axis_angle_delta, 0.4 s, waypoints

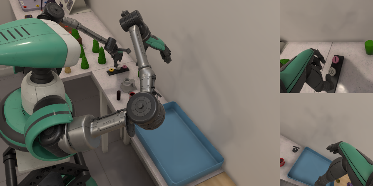R 457 -9 427, 0 0 -100, 100 0 0, 96, tips 15 -12 123, 21 106 124, 4 106 125, -13 107 122, -28 104 102. L 506 485 55, -1 -1 -100, -65 -76 1, 22, tips 17 -21 106, 17 -72 107, 6 -43 74, -10 -40 66, -21 -39 60. Base. Camera 9 -799 1057, 34 66 -67, 91 -40 7

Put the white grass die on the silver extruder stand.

right position: 0.0 0.0 0.0
left position: -0.2 0.3 -3.7; rotation: 0.09 -0.99 0.07 0.1; gripper: 2.2; thumb: 0.0 0.0 0.0; index: 0.0 0.0 0.0; middle: 0.0 0.0 0.1; ring: 0.0 -0.1 0.0; little: 0.0 0.0 0.0
base: 0.0 0.0 0.0
